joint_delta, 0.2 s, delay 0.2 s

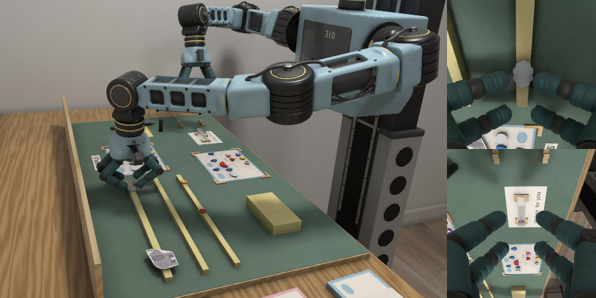R joints 104 92 -99 133 -76 84 41, 337 -278 132, -1 26 -97, -100 0 0, 28, tips 19 -22 131, 19 22 131, -19 22 131, -19 -22 131. L joints 77 4 -80 44 -101 83 39, 595 38 19, 0 -10 -99, 100 1 0, 18, tips 19 17 109, 19 -17 110, -19 -17 109, -19 17 109. Torso joints 635. Base. Camera 737 875 451, -36 -85 -37, -93 37 5

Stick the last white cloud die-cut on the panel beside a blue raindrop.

Rt500500500i500500500m500500500r500500500 L500499500499499499500490t500495500i500505500m500505500r500495500 B500500500
